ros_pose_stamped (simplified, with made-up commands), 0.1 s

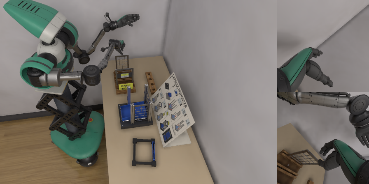R 412 295 232, 34 21 -92, -30 95 10, 19, tips 15 30 124, 24 63 125, 6 64 125, -10 40 66, -21 39 59. L 501 418 440, 94 -32 10, -30 -94 -17, 96, tips 15 12 123, 21 -106 124, 4 -106 125, -13 -107 122, -28 -104 102. Base. Camera 634 -971 1209, -4 66 -75, 100 9 3
right_pose: {position: {x: 0.4117, y: 0.2946, z: 0.2321}, orientation: {x: -0.138, y: 0.969, z: 0.080, w: 0.189}}
right_gripper: {position: 0.0186}
right_thumb: {thumb_x: 0.0154, thumb_y: 0.0298, thumb_z: 0.1241}
right_index: {index_x: 0.0236, index_y: 0.0632, index_z: 0.1248}
right_middle: {middle_x: 0.0060, middle_y: 0.0635, middle_z: 0.1248}
right_ring: {ring_x: -0.0099, ring_y: 0.0400, ring_z: 0.0661}
right_little: {little_x: -0.0214, little_y: 0.0392, little_z: 0.0593}
left_pose: {position: {x: 0.5013, y: 0.4178, z: 0.4399}, orientation: {x: 0.649, y: -0.163, z: 0.741, w: 0.057}}
left_gripper: {position: 0.0960}
left_thumb: {thumb_x: 0.0150, thumb_y: 0.0120, thumb_z: 0.1231}
left_index: {index_x: 0.0211, index_y: -0.1057, index_z: 0.1242}
left_middle: {middle_x: 0.0040, middle_y: -0.1062, middle_z: 0.1253}
left_ring: {ring_x: -0.0126, ring_y: -0.1069, ring_z: 0.1215}
left_little: {little_x: -0.0281, little_y: -0.1044, little_z: 0.1022}
base: {forward: 0.0000, left: 0.0000, turn_left: 0.000}

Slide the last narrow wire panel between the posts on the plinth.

right_pose: {position: {x: 0.4119, y: 0.2937, z: 0.2227}, orientation: {x: -0.138, y: 0.969, z: 0.080, w: 0.188}}
right_gripper: {position: 0.0189}
right_thumb: {thumb_x: 0.0150, thumb_y: 0.0292, thumb_z: 0.1241}
right_ring: {ring_x: -0.0099, ring_y: 0.0404, ring_z: 0.0655}
right_little: {little_x: -0.0210, little_y: 0.0392, little_z: 0.0594}
left_pose: {position: {x: 0.5016, y: 0.4178, z: 0.4396}, orientation: {x: 0.649, y: -0.163, z: 0.741, w: 0.057}}
base: {forward: 0.0000, left: -0.0002, turn_left: 0.000}
